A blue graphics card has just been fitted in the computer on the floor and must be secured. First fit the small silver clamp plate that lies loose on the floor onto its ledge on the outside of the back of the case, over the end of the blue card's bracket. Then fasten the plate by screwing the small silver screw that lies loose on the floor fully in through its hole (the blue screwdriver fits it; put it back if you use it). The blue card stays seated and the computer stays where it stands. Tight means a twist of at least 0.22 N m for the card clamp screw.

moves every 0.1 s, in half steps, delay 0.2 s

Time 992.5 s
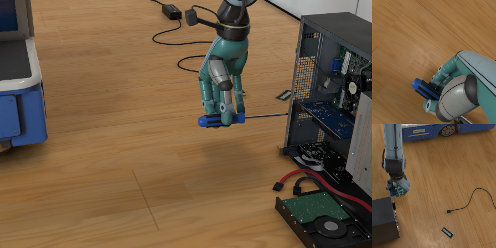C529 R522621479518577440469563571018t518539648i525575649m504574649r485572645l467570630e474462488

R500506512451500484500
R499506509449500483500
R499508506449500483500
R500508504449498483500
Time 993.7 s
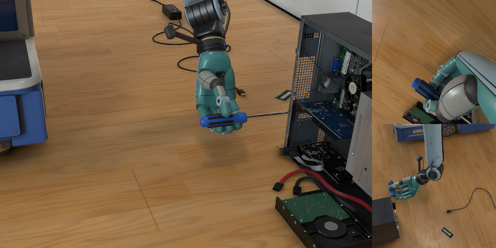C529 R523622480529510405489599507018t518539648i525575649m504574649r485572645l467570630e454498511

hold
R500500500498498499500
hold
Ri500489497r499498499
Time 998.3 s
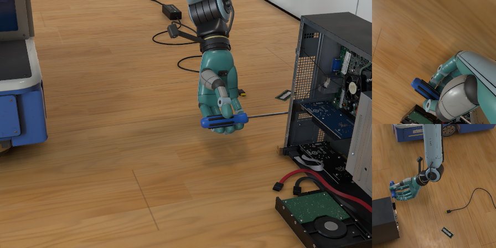C529 R523623481527516405489598513018t519539648i526575649m504574649r484572644l467570630e455498511

R503484488500490512500
R502486492516494512500
R503488495528498512500
R502492497534500509500
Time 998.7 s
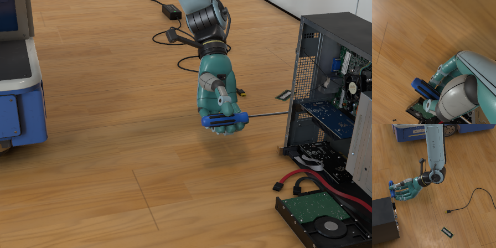C529 R524622480530509405486599505018t519539648i526575649m504574649r484572644l467570630e455498511

R501506498530500497500
R500522500521500485500
R500528500504500479500
R502522501485502482500
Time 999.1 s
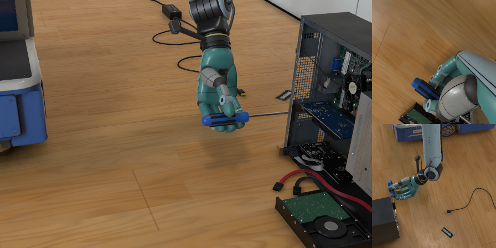C529 R524622480531524408483597520018t519539648i526575649m504574649r484572644l467570630e459488509

R502514501472502485500
R501508503467502489500
R501498503473500495500
R499488502481498505500
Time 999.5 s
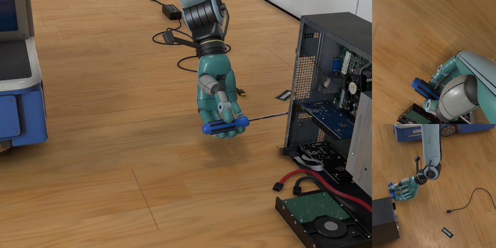C529 R524625480531515406493599514018t519539648i526575649m504574649r484572644l467570630e454498510

R499486502
hold
hold
Rt498520493i498488496r501498500
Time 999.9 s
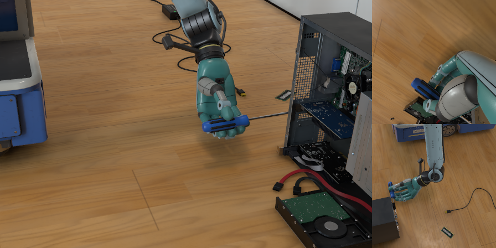C529 R524624480532506405492600504018t519539648i526575649m504574649r484572644l467570630e452502511

hold
hold
R500498507500506500500
R501498514502512501500
R501496514511512505500
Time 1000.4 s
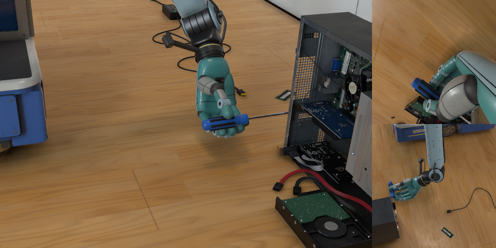C529 R524623480532506405492600503018t518539648i525575649m504574649r484572645l467570630e452502511

R501494510522508506500e523452493
R502492504532502508500
R502490497534498509500
R505492484528490508500
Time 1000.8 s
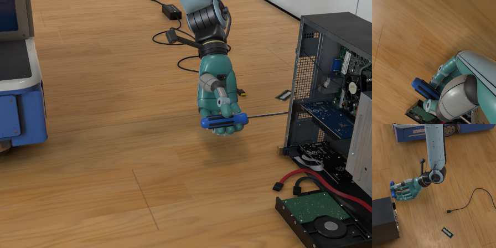C529 R523623482527514405489599512018t518539648i525575649m504574649r485572645l467570630e455498511

R505494473516480505500
R506498475498480499500
R503502483481486493500
R503506495471494489500
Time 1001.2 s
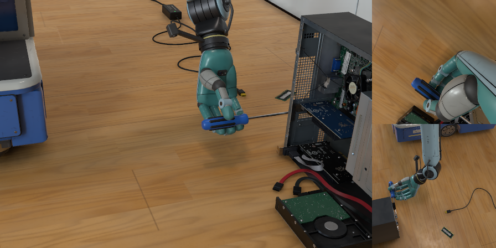C529 R524623479533525409485597521018t518539648i525575649m504574649r485572645l467570630e458488508

R502508501468500487500
R499512509476506485500
R498514515489510484500
R499510516506508490500
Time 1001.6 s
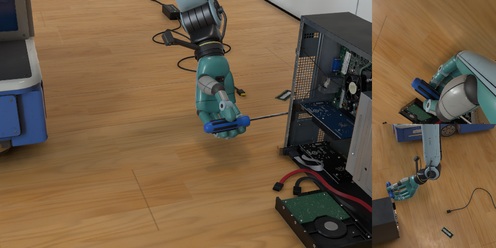C529 R524624478535509407490599506018t518539648i525575649m504574649r485572645l467570630e453499510

R501504510522504499500
R502496504531500507500
R503490499533500511500t498520493r500497499
R503476499523500519500
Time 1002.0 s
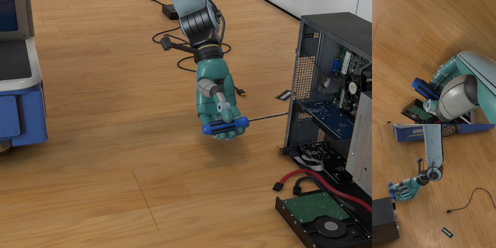C529 R524625480533514407493599513018t518539648i525575649m504574649r485572645l467570630e454497510

R502466501509502524500
R502470501491500518500
R503484502477500507500
R502498501469500497500
